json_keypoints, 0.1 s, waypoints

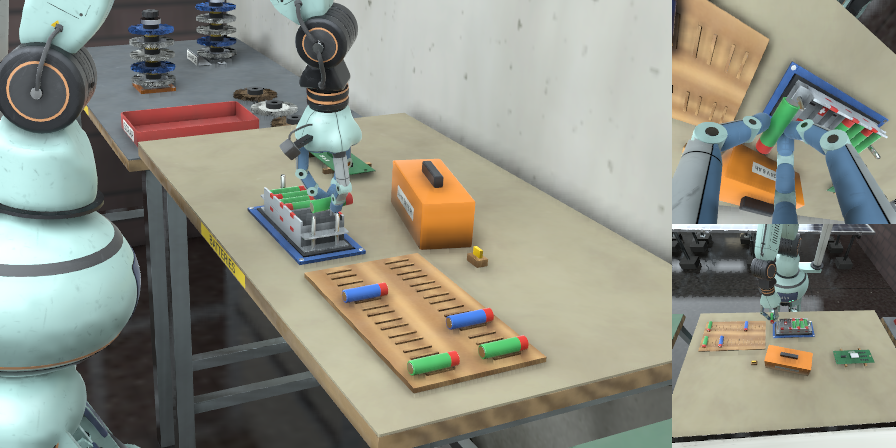R 357 -98 104, 9 13 -99, 0 99 13, 10, tips 0 -24 147, 6 5 146, -6 5 146. Base. Camera -205 -1324 629, 39 83 -39, 91 -42 2
{"arm": {"points": [346.4, -113.5, 222.1, 357.3, -113.5, 101.7, 357.4, -83.4, 105.5], "thumb": [0.0, -24.0, 146.8], "index": [5.9, 5.1, 146.3], "middle": [-5.5, 5.2, 146.2]}, "base": [0.0, 0.0, 0.000]}

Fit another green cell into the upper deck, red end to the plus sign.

{"arm": {"points": [353.7, -25.9, 217.5, 363.3, -23.4, 97.5, 363.4, -3.0, 99.7], "thumb": [0.0, -11.8, 142.3], "index": [-6.6, -3.8, 137.5], "middle": [6.7, -3.7, 138.1]}, "base": [-0.3, -0.4, 0.000]}
